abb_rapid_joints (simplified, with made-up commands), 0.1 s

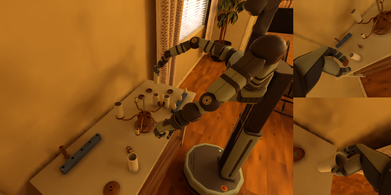R joints 104 28 34 59 44 2 -10, 650 -399 932, -1 0 -100, 75 -66 0, 46, tips 13 10 104, 20 69 105, 5 68 105, -8 34 50. L joints 170 28 -42 115 -15 -13 -44, 422 461 1091, -1 1 -100, -100 0 1, 25, tips 12 -20 104, 20 -58 105, 6 -58 105, -8 -34 55. Torso joints 794. Base. Camera 362 908 1642, 23 -77 -60, -96 -27 -2
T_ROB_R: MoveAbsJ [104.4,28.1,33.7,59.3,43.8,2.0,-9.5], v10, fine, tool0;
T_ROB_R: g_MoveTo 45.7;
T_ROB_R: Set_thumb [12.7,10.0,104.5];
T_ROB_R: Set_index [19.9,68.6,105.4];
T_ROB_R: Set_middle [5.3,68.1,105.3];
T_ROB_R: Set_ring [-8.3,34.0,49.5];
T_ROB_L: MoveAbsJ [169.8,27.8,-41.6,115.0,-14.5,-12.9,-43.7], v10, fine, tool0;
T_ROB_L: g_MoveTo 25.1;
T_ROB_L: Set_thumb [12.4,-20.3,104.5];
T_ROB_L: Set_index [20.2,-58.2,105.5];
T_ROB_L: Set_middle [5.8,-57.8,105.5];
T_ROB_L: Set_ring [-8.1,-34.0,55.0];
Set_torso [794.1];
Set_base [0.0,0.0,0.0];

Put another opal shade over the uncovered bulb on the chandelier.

T_ROB_R: MoveAbsJ [113.7,30.4,36.4,70.9,49.0,4.3,-11.1], v500, fine, tool0;
T_ROB_R: g_MoveTo 31.2;
T_ROB_R: Set_thumb [13.6,24.4,102.5];
T_ROB_R: Set_index [19.0,60.7,104.5];
T_ROB_R: Set_middle [5.4,61.2,104.1];
T_ROB_R: Set_ring [-8.3,34.5,48.8];
T_ROB_L: g_MoveTo 25.5;
T_ROB_L: Set_thumb [12.6,-19.8,104.9];
T_ROB_L: Set_index [20.2,-58.1,105.5];
T_ROB_L: Set_middle [5.8,-57.9,105.4];
T_ROB_L: Set_ring [-8.1,-33.8,54.8];
Set_base [0.1,0.1,0.0];
